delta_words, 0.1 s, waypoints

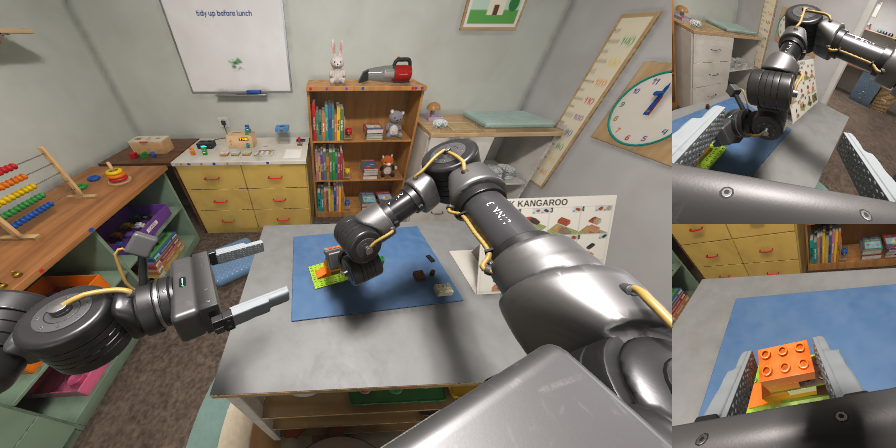R 2 513 494, -28 56 78, 94 0 33, 55. L -109 279 226, 85 13 51, 52 -7 -85, 110. Base. Camera 1412, 0 64 77, 100 0 0

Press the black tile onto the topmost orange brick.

R right 2 up 14 away 1 tipaway 0 open 1 L right 0 B501500500
